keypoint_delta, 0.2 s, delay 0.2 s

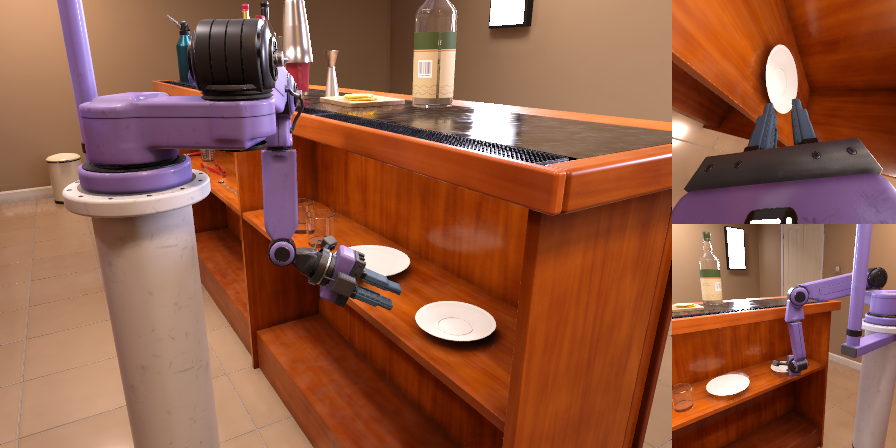R 92 430 840, 90 44 2, 44 -90 0, 24. Camera 1126, -1 32 95, 100 2 0

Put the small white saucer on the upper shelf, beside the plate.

R466456500461566497527457498
